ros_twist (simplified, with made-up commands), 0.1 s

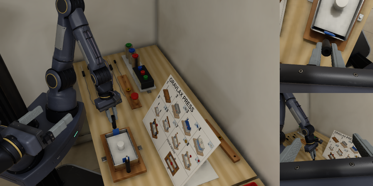R 357 -175 497, 14 99 -7, 97 -13 19, 110. L 336 155 131, 18 -14 -97, -57 -82 1, 19. Base. Camera 774 -526 993, -30 68 -67, 93 36 -5

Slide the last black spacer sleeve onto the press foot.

right_twist: {linear: {x: 0.000, y: 0.000, z: 0.000}, angular: {x: 0.00, y: 0.00, z: 0.00}}
right_gripper: {position: 0.110}
left_twist: {linear: {x: -0.003, y: -0.001, z: -0.014}, angular: {x: 0.00, y: 0.00, z: 0.00}}
left_gripper: {position: 0.000}
cmd_vel: {linear: {x: 0.000, y: 0.000}, angular: {z: 0.00}}
